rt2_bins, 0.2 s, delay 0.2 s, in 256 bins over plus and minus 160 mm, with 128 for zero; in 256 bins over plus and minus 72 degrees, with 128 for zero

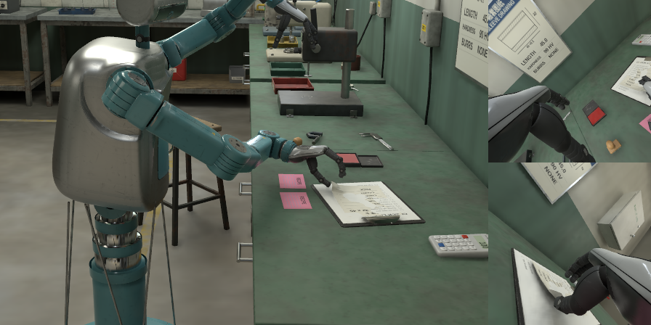R 634 -29 46, 60 -31 -74, 66 -34 67, 41, tips 15 19 124, 21 75 126, 4 74 125. L 525 255 381, 0 0 -100, -100 0 0, 96, tips 15 12 123, 21 -106 124, 4 -106 125. Camera 374 -1931 705, 0 95 -31, 100 0 2

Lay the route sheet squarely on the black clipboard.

0 111 137 153 130 132 127 148 128 128 128 128 128 128 128 128 128 128 128 128 128 128 128 0 128 128 128 128 128 128 128 128 128
